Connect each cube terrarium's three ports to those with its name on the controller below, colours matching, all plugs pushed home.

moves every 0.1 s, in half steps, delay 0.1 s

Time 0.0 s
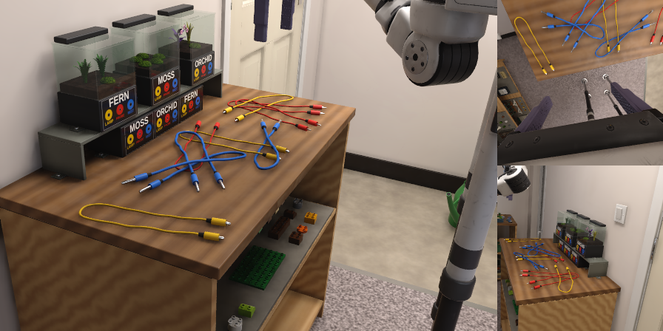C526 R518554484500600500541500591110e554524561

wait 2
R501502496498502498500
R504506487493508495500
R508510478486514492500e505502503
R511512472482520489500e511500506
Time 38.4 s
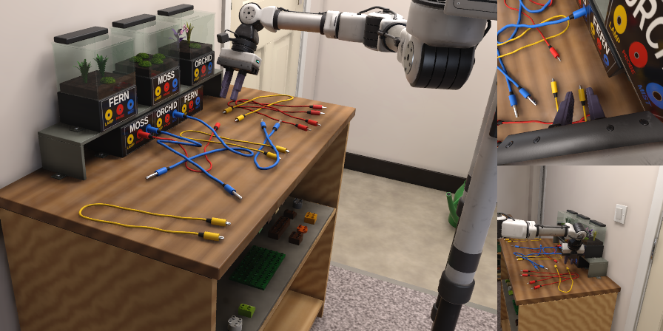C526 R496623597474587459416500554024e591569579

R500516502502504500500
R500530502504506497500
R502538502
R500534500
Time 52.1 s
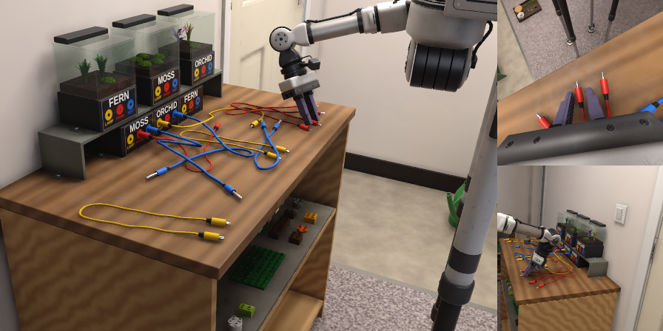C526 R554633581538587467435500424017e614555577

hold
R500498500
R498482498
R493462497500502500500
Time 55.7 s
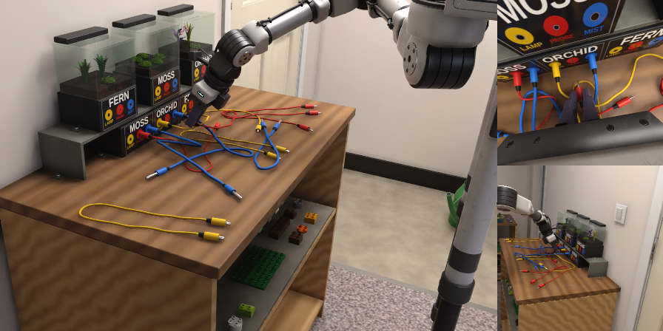C526 R474625552454587520541500591011e578543575

hold
hold
hold
R485498505
R471498511500502500500
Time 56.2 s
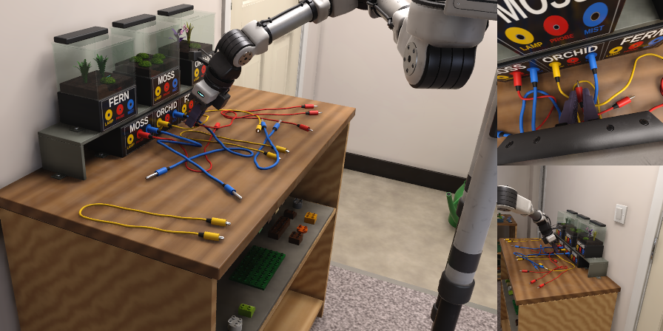C526 R474625552454587520541500591011e578543575

R464498514
R468500516e475500494
R474500513
R479500510
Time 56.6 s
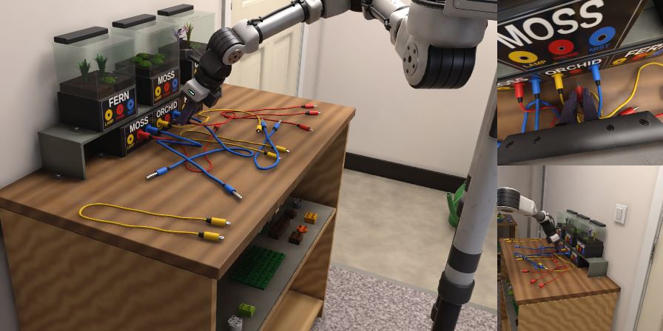C526 R468625554455587520542500591011e573544575

R483500507
R483498507
R483498507
R483500507
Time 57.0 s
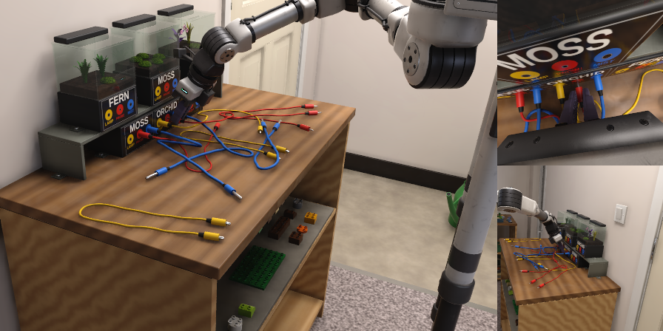C526 R465625556455587521542500591011e571544574

R477500510
R477500510
R479500510
R487498506
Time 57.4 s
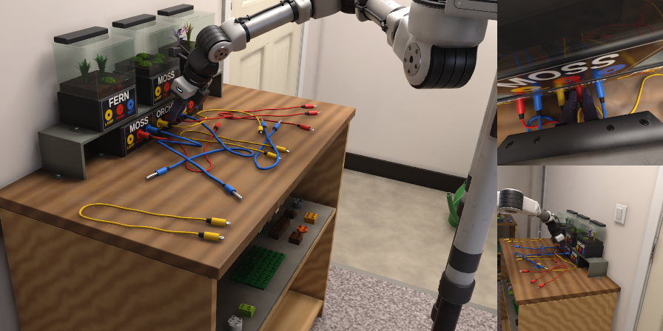C526 R462625557456587520542500591011e568545574

R494498503
R500500500
R502498498
hold
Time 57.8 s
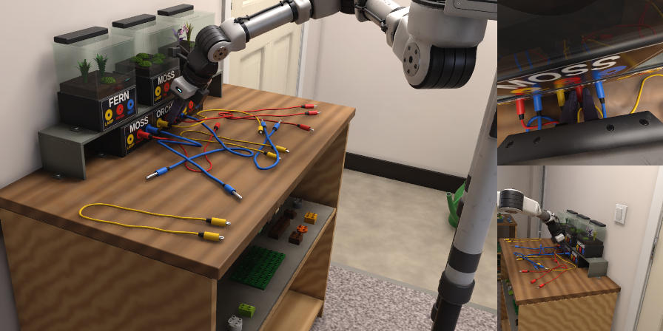C526 R462625557455587520542500591011e569545574

hold
R502498498500500500513
hold
hold
hold
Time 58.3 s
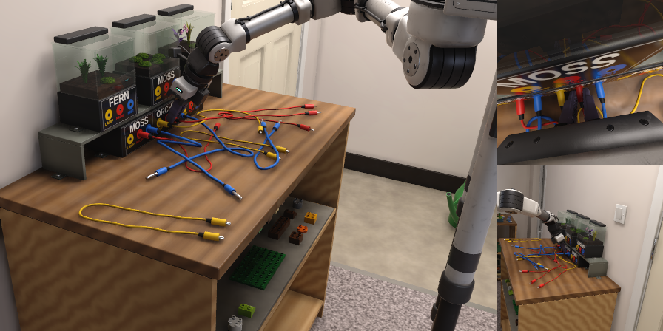C526 R462625557455587521542500591019e569545574

hold
R508488499e508484499
R518474497500502500482e516476499
R536462500500514502500e528466499
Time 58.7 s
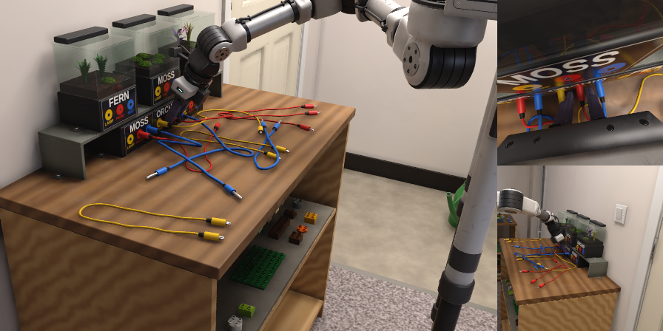C526 R463624557455587521542500591024e570544574

R552464507500530500500
R557474514500550500500
R554486519500564498500e497478492
R550494518500570500500e484482491
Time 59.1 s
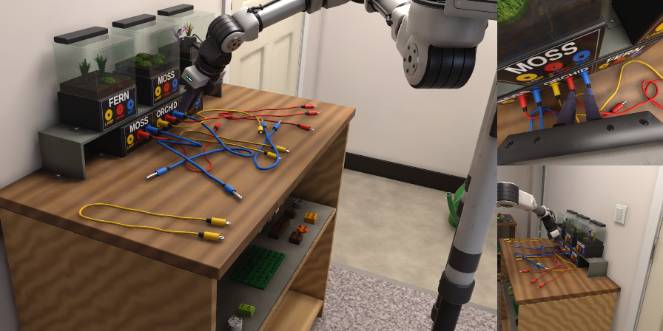C526 R472617558459587529558500582009e575538574

R550498518500572500500e478490492
R550500520500574500500e479496494
R550502520500574498500e477498494
R550506518500570498500e477502494
